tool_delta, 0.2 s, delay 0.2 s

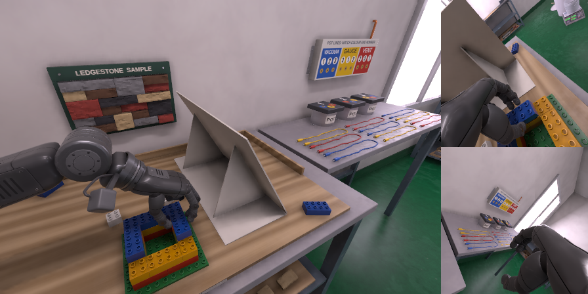R 383 67 256, 20 85 48, 33 -52 79, 50, tips 15 14 124, 24 79 125, 7 79 125, -10 40 66, -22 39 59. L -93 338 292, 9 100 0, -90 8 -42, 31, tips 15 -23 124, 24 -70 125, 6 -69 126, -10 -42 56, -22 -42 51. Base. Camera 425, 0 48 88, 100 1 0

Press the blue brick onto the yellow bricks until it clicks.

R500500500t500500500i500500500m500501500r500500500l500499500 L502516478483497498518t500508500i500491500m500490500r500502508l501502507
